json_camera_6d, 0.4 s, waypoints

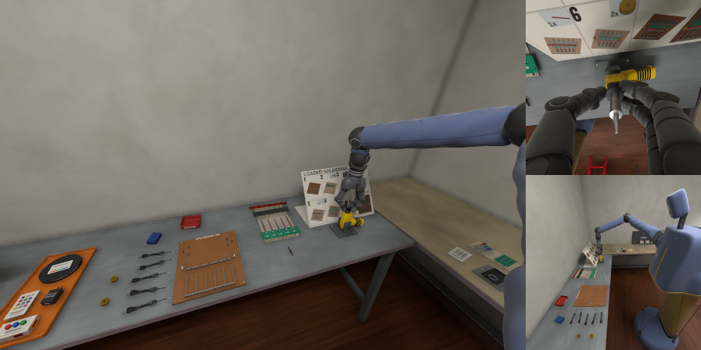R 416 158 942, 1 89 45, 100 -5 8, 18, tips 0 -21 177, 15 19 178, -15 19 178. Base. Head -16 27. Camera 1522, 0 -89 -46
{"arm": {"position": [0.416, 0.158, 0.942], "rotation": [-0.092, -0.450, 0.889, 0.996, -0.051, 0.078], "gripper": 0.018, "thumb": [0.000, -0.021, 0.177], "index": [0.015, 0.019, 0.178], "middle": [-0.015, 0.019, 0.178]}, "base": [0.000, 0.000, 0.000], "head": [-0.277, 0.469]}

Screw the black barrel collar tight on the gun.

{"arm": {"position": [0.418, 0.157, 0.944], "rotation": [0.664, -0.340, 0.666, 0.747, 0.290, -0.598], "gripper": 0.003, "thumb": [0.000, -0.009, 0.172], "index": [0.015, 0.010, 0.175], "middle": [-0.015, 0.009, 0.175]}, "base": [0.001, 0.000, 0.000], "head": [-0.277, 0.468]}
